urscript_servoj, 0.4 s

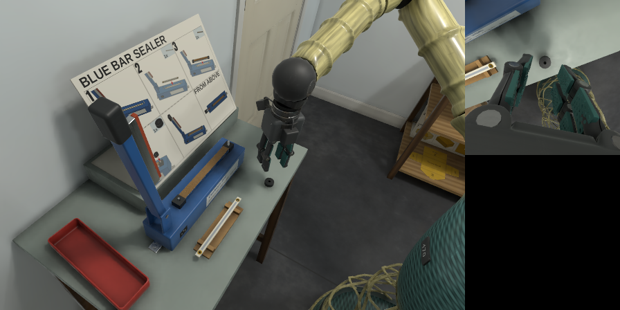R joints 126 40 66 123 -67 -76 -59, 579 -87 109, 0 1 -100, -73 -69 -1, 40. Torso joints 459. Camera 503 452 657, 23 -66 -72, -91 -40 8
servoj([2.1952, 0.7001, 1.1471, 2.1478, -1.1704, -1.3264, -1.0298])
rq_move(164)
set_torso([0.459])

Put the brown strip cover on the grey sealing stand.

servoj([2.2216, 0.5886, 1.1079, 1.9437, -1.0852, -1.3286, -0.6591])
set_torso([0.460])
